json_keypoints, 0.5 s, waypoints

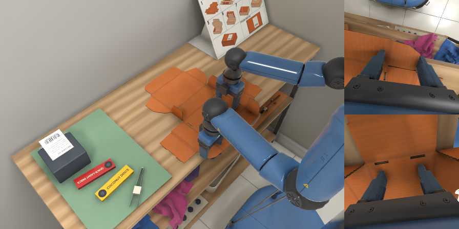R 480 -73 15, 0 0 -100, -100 0 0, 68. L 387 142 15, 0 -6 -100, 0 100 -6, 69. Base. Camera 94 630 890, 44 -45 -78, -72 -69 -1
{"right": {"points": [479.7, -73.1, 134.8, 523.6, -73.0, 14.9, 436.1, -73.3, 14.8]}, "left": {"points": [386.8, 149.3, 134.5, 386.8, 186.6, 12.1, 386.8, 97.9, 17.4]}, "base": [0.0, 0.0, 0.000]}

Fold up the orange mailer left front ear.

{"right": {"points": [478.7, -73.6, 126.7, 522.7, -73.4, 6.7, 434.7, -73.5, 6.7]}, "left": {"points": [388.8, 135.1, 168.8, 388.9, 170.4, 46.0, 388.8, 82.6, 52.2]}, "base": [-0.1, 0.1, 0.000]}
